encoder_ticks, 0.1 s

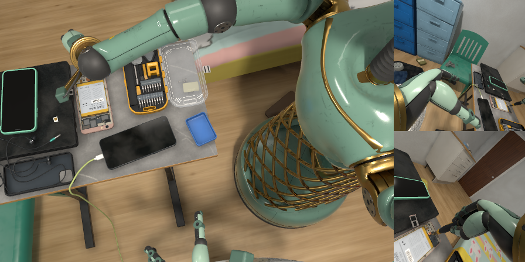R joints 118 -8 1 45 -45 -68 94, 545 -236 115, 5 -13 -99, 34 -93 14, 4, tips 13 31 104, 20 48 104, 6 47 105. L joints 170 22 -14 120 -109 30 150, 426 166 212, 19 -87 -45, -88 -35 32, 81, tips 13 10 103, 18 -89 104, 3 -89 105. Torso joints 419. Camera 398 200 853, -7 -29 -95, -97 22 0
3386,1958,2065,2561,1532,1271,3118,4,13,31,104,20,48,104,6,47,105,3985,2296,1885,3411,804,2392,3754,81,13,10,103,18,-89,104,3,-89,105,419

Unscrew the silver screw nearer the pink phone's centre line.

3388,1960,2064,2567,1531,1275,3119,0,15,47,98,18,38,100,5,39,101,3986,2295,1885,3411,804,2391,3754,81,13,10,103,18,-89,104,3,-89,105,419
